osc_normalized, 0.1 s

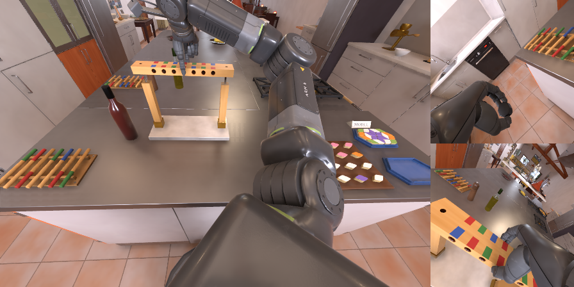R 503 -442 299, 4 -5 -100, 66 -75 6, 48, tips 15 16 124, 23 79 125, 6 79 125, -10 43 56, -22 42 51. L 397 239 141, 0 0 -100, -87 -50 0, 27, tips 15 -26 124, 24 -68 125, 6 -67 125, -10 -43 56, -22 -41 51. Base. Head -51 45. Camera 65 -65 496, 41 -55 -73, -78 -62 4

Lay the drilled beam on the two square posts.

[-0.004, 0.003, -0.022, 0.000, 0.000, 0.000, 0.31, 0.000, 0.000, 0.000, 0.000, 0.000, 0.000, 0.000, 0.000, 0.000, 0.000, 0.000, 0.000, 0.000, 0.000, 0.000, 0.000, 0.000, 0.000, 0.000, 0.000, 0.000, 0.75, 0.000, 0.000, 0.000, 0.000, 0.000, 0.000, 0.000, 0.000, 0.000, 0.000, 0.000, 0.000, 0.000, 0.000, 0.000, 0.000, 0.000, 0.000, 0.000, 0.000]
